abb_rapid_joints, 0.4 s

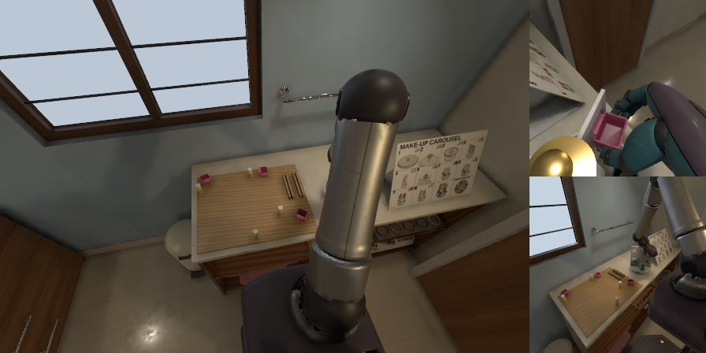R joints 21 40 -7 108 123 -46 0, 404 -334 181, 32 -38 -87, -86 -51 -10, 40, tips 15 20 124, 24 74 125, 7 75 125, -10 42 56, -22 42 51. Torso joints 794. Base. Head -11 52. Camera 16 138 852, 60 -12 -79, -20 -98 0
MoveAbsJ [20.8,39.8,-7.5,107.9,123.5,-45.6,-0.2], vmax, fine, tool0;
g_MoveTo 39.7;
Set_thumb [15.4,20.0,124.4];
Set_index [23.9,74.3,125.4];
Set_middle [6.7,75.1,125.4];
Set_ring [-10.1,42.0,56.1];
Set_little [-22.1,42.0,50.6];
Set_torso [793.6];
Set_base [0.0,0.0,0.0];
Set_head [-11.4,52.0];

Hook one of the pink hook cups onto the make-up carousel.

MoveAbsJ [21.1,39.8,-7.7,108.7,122.8,-43.5,1.3], vmax, fine, tool0;
g_MoveTo 25.2;
Set_thumb [16.2,32.0,122.5];
Set_index [23.4,68.3,124.6];
Set_middle [6.4,68.8,124.1];
Set_ring [-10.2,42.1,56.0];
Set_little [-21.4,41.2,50.9];
Set_head [-11.2,52.0];
